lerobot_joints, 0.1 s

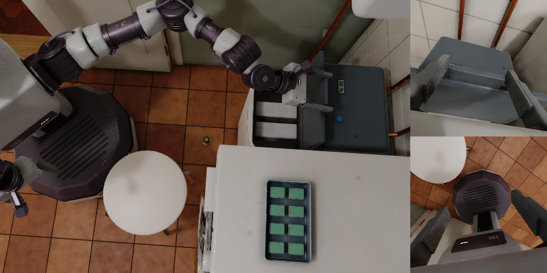R joints 152 19 -101 126 -57 52 -152, 307 -47 803, 0 0 -100, 0 -100 0, 104. L joints 120 72 -119 74 -35 -36 -63, 631 732 773, 67 66 -34, 70 -71 0, 93. Torso joints 323. Camera 668 234 1709, -18 15 -97, 66 75 0
{"right_j1.pos": 152.4, "right_j2.pos": 18.7, "right_j3.pos": -100.9, "right_j4.pos": 125.8, "right_j5.pos": -56.7, "right_j6.pos": 52.4, "right_j7.pos": -152.4, "right_grip.pos": 100, "left_j1.pos": 120.5, "left_j2.pos": 72.4, "left_j3.pos": -118.9, "left_j4.pos": 73.7, "left_j5.pos": -35.1, "left_j6.pos": -36.3, "left_j7.pos": -63.0, "left_grip.pos": 89, "t1.pos": 323.0}

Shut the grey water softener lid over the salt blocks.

{"right_j1.pos": 152.4, "right_j2.pos": 18.7, "right_j3.pos": -100.9, "right_j4.pos": 125.8, "right_j5.pos": -56.7, "right_j6.pos": 52.4, "right_j7.pos": -152.4, "right_grip.pos": 100, "left_j1.pos": 120.5, "left_j2.pos": 72.3, "left_j3.pos": -118.8, "left_j4.pos": 73.5, "left_j5.pos": -35.2, "left_j6.pos": -36.2, "left_j7.pos": -63.0, "left_grip.pos": 73, "t1.pos": 323.0}
